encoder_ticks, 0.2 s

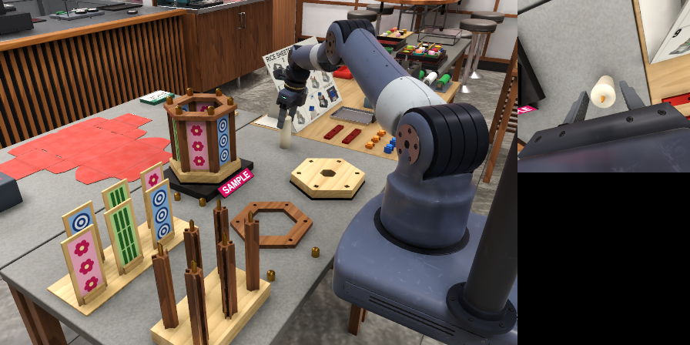R joints 43 82 22 9 68 -46, 600 -463 96, 21 1 -98, 0 -100 -1, 60. Torso joints 588. Base. Camera -20 666 628, 47 -73 -49, -84 -54 -1
2541,2979,2298,2155,2818,1525,60,588,0,0,2048

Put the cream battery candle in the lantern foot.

2541,2974,2308,2156,2807,1523,20,588,0,0,2048
